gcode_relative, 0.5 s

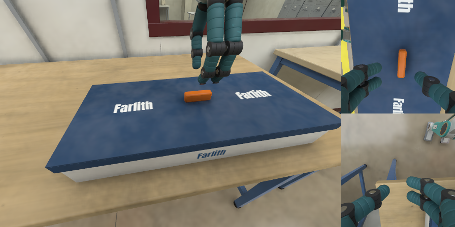R 259 -440 167, 0 1 -100, -17 98 1, 24, tips 0 -21 145, 12 20 147, -12 20 146. L 411 -58 152, -4 0 -100, 98 17 -4, 47, tips 0 33 146, 12 -31 147, -12 -31 147. Base. Head 0 43. Camera 191 0 242, 73 0 -68, 0 -100 0

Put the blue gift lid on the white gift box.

T1 G91 G1 X0.0 Y0.0 Z0.0 A0.0 B0.0 C0.0 S23.7
T2 G91 G1 X-17.1 Y2.7 Z60.5 A0.0 B0.0 C0.0 S50.3
